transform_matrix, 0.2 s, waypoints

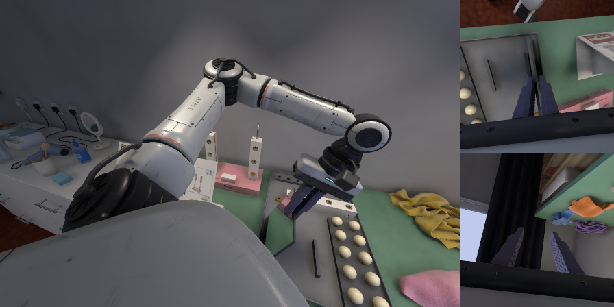R 527 -310 234, 78 -38 -50, 44 90 0, 56. L 379 263 194, -26 17 -95, -69 66 31, 12. Base. Head 65 33. Camera 107 80 568, 35 76 -54, 91 -42 0
right matrix: -0.452 0.436 0.778 0.527 0.216 0.900 -0.379 -0.310 -0.865 -0.004 -0.501 0.234; gripper: 0.056
left matrix: -0.678 -0.688 -0.259 0.379 -0.733 0.659 0.170 0.263 0.054 0.305 -0.951 0.194; gripper: 0.012
base: 0.000 0.000 0.000
head: 1.135 0.577

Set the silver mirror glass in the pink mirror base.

right matrix: -0.452 0.436 0.778 0.527 0.213 0.900 -0.381 -0.309 -0.866 -0.007 -0.499 0.234
left matrix: -0.600 -0.687 -0.410 0.367 -0.752 0.660 -0.004 0.267 0.274 0.306 -0.912 0.156
head: 1.133 0.577
